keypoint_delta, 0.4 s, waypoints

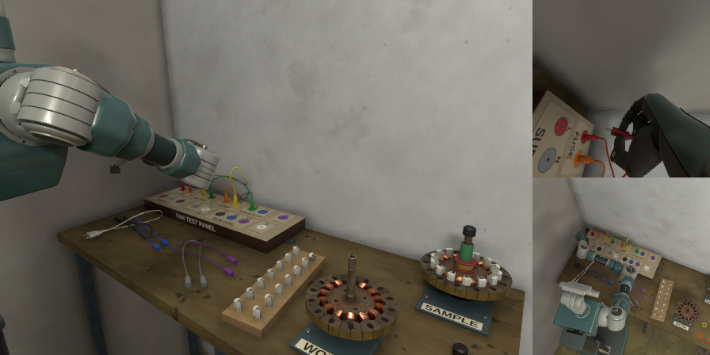R -383 293 1177, 52 70 50, -57 -15 81, 2, tips 18 34 106, 18 56 108, 6 44 63, -10 43 57, -22 42 52. Base. Camera 439, -1 28 96, 100 3 0

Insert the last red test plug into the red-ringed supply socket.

R488535487517455532518460522t500505497i501495497m500500500r500500500l500500500 B500500500
